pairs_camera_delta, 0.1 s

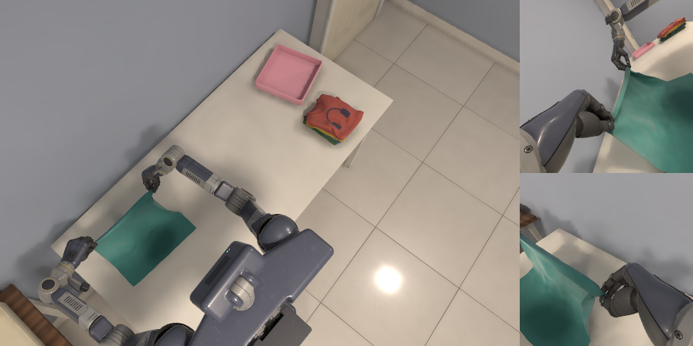R -437 69 1677, -6 78 62, -86 -35 37, 0, tips 15 42 122, 21 56 125, 4 54 125, -12 50 121, -28 53 109. L -641 280 1574, 11 -4 99, -26 96 7, 0, tips 16 -42 126, 22 -51 126, 4 -51 127, -12 -47 121, -28 -49 109. Base. Camera 1747, 2 -41 -91

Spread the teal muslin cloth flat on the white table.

R: position x=-7 y=-3 z=+8 rotation rx=+0.2 ry=-0.1 rz=+0.2 thumb thumb_x=+1 thumb_y=+6 thumb_z=-2 index index_x=+0 index_y=-5 index_z=-2 middle middle_x=+0 middle_y=-1 middle_z=+0 ring ring_x=+0 ring_y=+0 ring_z=+0 little little_x=+0 little_y=+0 little_z=+0 | L: position x=-8 y=-1 z=+9 rotation rx=-1.1 ry=-0.5 rz=+0.2 thumb thumb_x=+0 thumb_y=-17 thumb_z=-6 index index_x=-2 index_y=+9 index_z=-3 middle middle_x=+0 middle_y=+7 middle_z=-3 ring ring_x=+0 ring_y=+0 ring_z=+0 little little_x=+0 little_y=-1 little_z=+0 | base forward=+0 left=+0 turn_left=+0.0
